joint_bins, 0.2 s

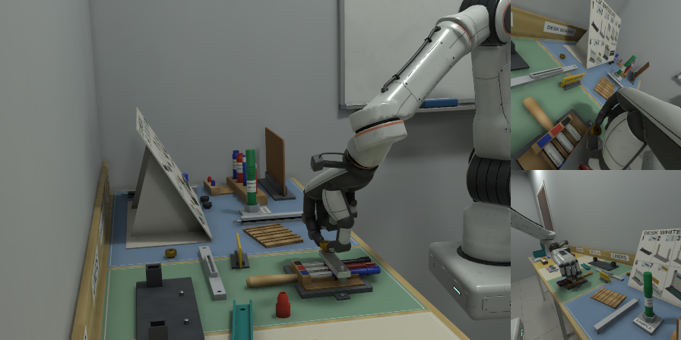R joints -41 7 113 -63 91 96, 477 186 43, 1 0 -100, 37 -93 0, 15, tips 26 41 155, 25 90 157, 9 63 98, -14 59 88, -31 58 80. Torso joints 340. Base. Camera 683 1458 483, -5 -98 -21, -100 6 -3

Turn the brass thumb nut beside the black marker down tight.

128 128 128 128 128 128 23 119 131 128 136 125 128 128 128 128 128 128 128 128 128 128 128 128 128 128
